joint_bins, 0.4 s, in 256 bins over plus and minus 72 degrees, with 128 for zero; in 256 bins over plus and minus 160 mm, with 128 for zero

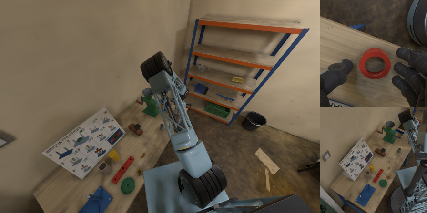R joints -15 53 -43 109 -127 -42 -31, 654 -183 855, -2 0 -100, -88 47 2, 75, tips 0 -50 176, 30 49 178, 0 48 178, -30 49 178. Torso joints 542. Camera 18 183 1694, 67 -17 -72, -25 -97 0

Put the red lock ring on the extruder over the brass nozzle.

129 129 129 128 129 129 127 125 128 129 128 128 127 128 128 126 128 128 127 128 128
